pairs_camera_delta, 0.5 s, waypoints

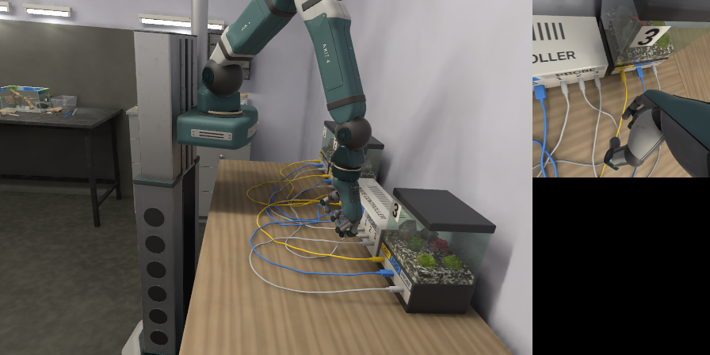R 158 109 859, -42 54 73, 42 83 -38, 24, tips 17 20 109, 16 75 110, 6 44 74. Base. Camera 491, 8 -93 -35

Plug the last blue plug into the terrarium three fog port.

position x=-114 y=-24 z=+33 rotation rx=-1.9 ry=+5.7 rz=+0.7 grip=+17 thumb thumb_x=-3 thumb_y=-12 thumb_z=+8 index index_x=-1 index_y=+10 index_z=+7 middle middle_x=+0 middle_y=+0 middle_z=+0 | base forward=+0 left=+0 turn_left=+0.0
